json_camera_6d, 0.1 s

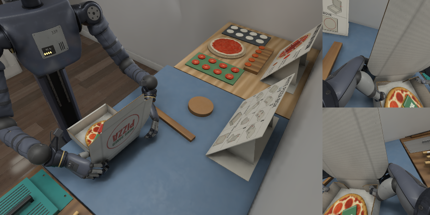R -230 203 866, 56 1 83, 71 51 -49, 26, tips 22 30 122, 21 68 124, 4 74 124, -13 75 121, -27 77 109. L -93 99 964, -60 80 -1, -77 -57 29, 78, tips 11 4 123, 21 -88 126, 4 -89 125, -12 -89 122, -27 -90 109. Base. Camera 821, 3 -69 -72
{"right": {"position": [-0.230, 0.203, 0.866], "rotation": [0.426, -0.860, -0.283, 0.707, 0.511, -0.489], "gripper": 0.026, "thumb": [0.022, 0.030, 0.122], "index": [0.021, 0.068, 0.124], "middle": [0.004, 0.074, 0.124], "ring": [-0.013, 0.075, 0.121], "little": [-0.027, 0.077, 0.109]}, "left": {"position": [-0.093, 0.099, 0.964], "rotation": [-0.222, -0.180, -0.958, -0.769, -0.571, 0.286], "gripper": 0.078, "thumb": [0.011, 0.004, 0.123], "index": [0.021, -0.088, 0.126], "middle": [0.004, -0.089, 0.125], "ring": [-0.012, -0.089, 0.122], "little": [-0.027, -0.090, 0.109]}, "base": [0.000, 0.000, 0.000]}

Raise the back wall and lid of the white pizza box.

{"right": {"position": [-0.231, 0.206, 0.867], "rotation": [0.425, -0.861, -0.280, 0.711, 0.509, -0.486], "gripper": 0.016, "thumb": [0.017, 0.036, 0.121], "index": [0.021, 0.063, 0.124], "middle": [0.004, 0.068, 0.124], "ring": [-0.013, 0.067, 0.121], "little": [-0.027, 0.069, 0.109]}, "left": {"position": [-0.078, 0.085, 0.969], "rotation": [-0.149, -0.133, -0.980, -0.760, -0.619, 0.199], "gripper": 0.069, "thumb": [0.015, -0.004, 0.125], "index": [0.021, -0.087, 0.126], "middle": [0.004, -0.087, 0.125], "ring": [-0.012, -0.088, 0.121], "little": [-0.028, -0.090, 0.109]}, "base": [0.000, 0.000, 0.000]}
